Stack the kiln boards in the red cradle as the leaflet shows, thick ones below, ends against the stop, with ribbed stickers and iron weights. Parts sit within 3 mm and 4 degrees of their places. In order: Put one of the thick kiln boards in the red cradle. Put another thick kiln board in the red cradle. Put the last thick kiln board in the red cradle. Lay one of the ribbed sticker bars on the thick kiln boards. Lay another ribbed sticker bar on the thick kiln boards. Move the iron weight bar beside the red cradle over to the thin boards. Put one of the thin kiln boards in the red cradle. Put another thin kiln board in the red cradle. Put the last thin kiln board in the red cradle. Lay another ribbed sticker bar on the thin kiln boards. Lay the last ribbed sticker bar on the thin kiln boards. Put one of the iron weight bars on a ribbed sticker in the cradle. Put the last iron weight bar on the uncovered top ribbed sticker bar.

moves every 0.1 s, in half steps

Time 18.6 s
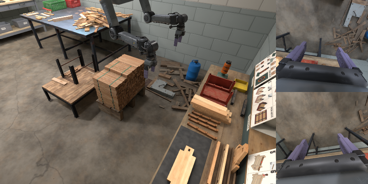C541 R523663484500600500554500584094e459609548 L594648588500600500554500584094e529607650

hold
E506499
E523497
E547494
E575490
E601486
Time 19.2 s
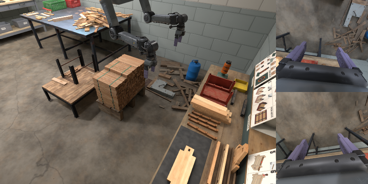C541 R523663484500600500554500584094e459609548 L594648588500600500554500584094e529607650

E625483
E644480
E659478
E668477
E671476
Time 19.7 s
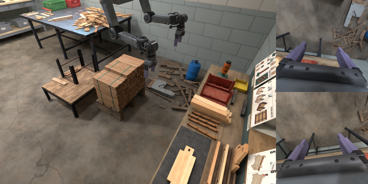C541 R523663484500600500554500584094e459609548 L594648588500600500554500584094e529607650

E668477
E659478
E646480
E626483
E602486
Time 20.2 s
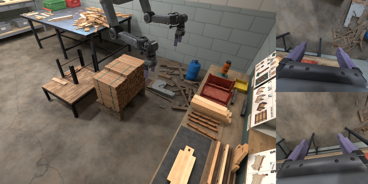C541 R523663484500600500554500584094e459609548 L594648588500600500554500584094e529607650

E575490
E546493
hold
hold
hold
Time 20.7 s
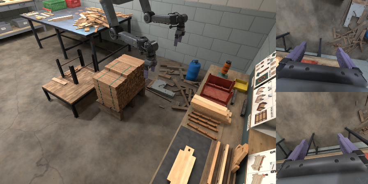C541 R523663484500600500554500584094e459609548 L594648588500600500554500584094e529607650

hold
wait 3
B501500497
B502500492
B504501484
B507501477
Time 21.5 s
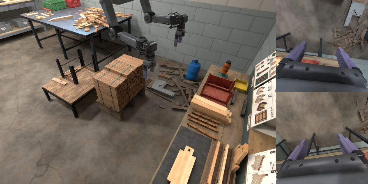C541 R520663482500600500556500583094e458609548 L593648585500600500556500583094e530607648

B509501470
B511501464
B513501457
B514501451
B515501446
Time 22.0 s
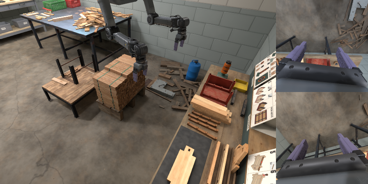C541 R503663471500600500567500574094e451609546 L591648562500600500567500574094e537607634

B517501440
B519502435
B520502431
B521501428
B522501424
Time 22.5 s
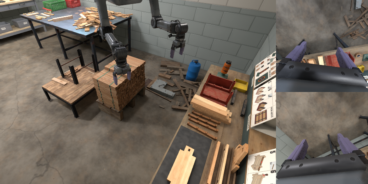C541 R471663460500600500584500555094e439609545 L578648526500600500584500555094e544607608

B523501421
B523501420
B524502419
B524502417
B524501416
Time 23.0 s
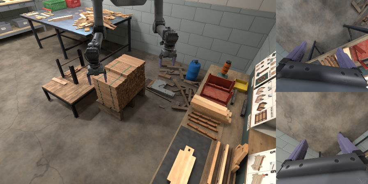C541 R429663457500600500596500526094e424609547 L551648487500600500596500527094e544607576

B524501417
B524501418
B523501421
B522502423
B522502425
